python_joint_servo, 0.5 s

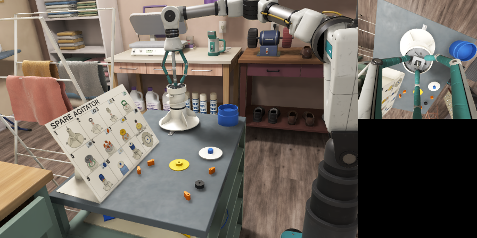R joints 118 46 -119 65 -69 86 26, 653 -335 217, -2 3 -100, -98 21 2, 45, tips 0 -29 200, 25 14 200, -25 14 200. Torso joints 284. Base. Camera 214 843 586, 32 -86 -41, -95 -32 -7
arm.servo_j([2.057, 0.810, -2.080, 1.138, -1.204, 1.499, 0.454])
arm.gripper.move(0.045)
arm.move_thumb(0.000, -0.029, 0.200)
arm.move_index(0.025, 0.014, 0.200)
arm.move_middle(-0.025, 0.014, 0.200)
torso.move(0.284)
base.move(0.000, 0.000, 0.000)

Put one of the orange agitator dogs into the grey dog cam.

arm.servo_j([2.117, 0.787, -2.090, 1.100, -1.175, 1.562, 0.437])
arm.gripper.move(0.044)
arm.move_index(0.026, 0.015, 0.200)
arm.move_middle(-0.026, 0.014, 0.200)
torso.move(0.285)
